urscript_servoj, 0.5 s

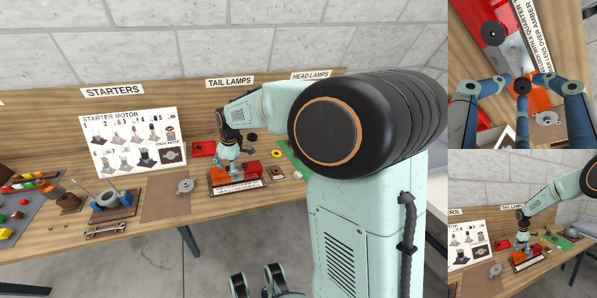R joints -10 16 98 -2 56 -114, 463 85 106, -1 0 -100, -58 82 0, 34, tips 0 -25 147, 22 13 146, -22 13 147. Torso joints 160. Base. Camera 61 192 615, 71 -16 -69, -22 -98 0
servoj([-0.1813, 0.2788, 1.7036, -0.0430, 0.9740, -1.9832])
rq_move(194)
set_thumb([0.000, -0.025, 0.147])
set_index([0.022, 0.013, 0.146])
set_middle([-0.022, 0.013, 0.147])
set_torso([0.160])
set_base([0.000, 0.000, 0.0000])

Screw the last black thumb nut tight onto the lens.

servoj([-0.1809, 0.2787, 1.7035, -0.0422, 0.9742, -2.7764])
rq_move(238)
set_thumb([0.000, -0.012, 0.143])
set_index([0.008, 0.005, 0.142])
set_middle([-0.007, 0.004, 0.141])
